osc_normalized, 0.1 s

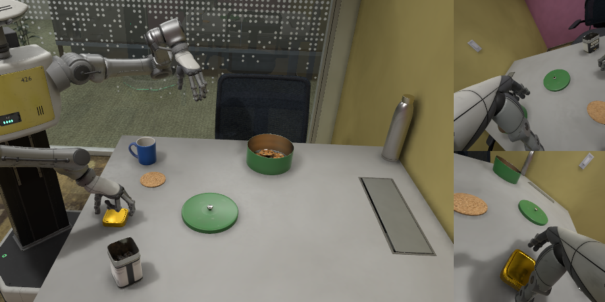R 554 97 43, 1 2 -100, 71 71 2, 96, tips 10 -5 134, 26 107 136, 7 107 135, -10 44 71. L 440 510 321, 0 0 -100, -100 0 0, 104, tips 9 10 133, 25 -112 135, 7 -113 135, -11 -113 131. Camera 1502 -314 906, -60 59 -53, 69 73 3

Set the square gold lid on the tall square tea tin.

[-0.001, -0.002, -0.038, 0.000, 0.000, 0.000, -0.84, 0.000, 0.000, 0.000, 0.000, 0.000, 0.000, 0.000, 0.000, 0.000, 0.000, 0.000, 0.000, 0.000, 0.000, 0.000, 0.000, 0.000, 0.000, -1.00, 0.000, 0.000, 0.000, 0.000, 0.000, 0.000, 0.000, 0.000, 0.000, 0.000, 0.000, 0.000]
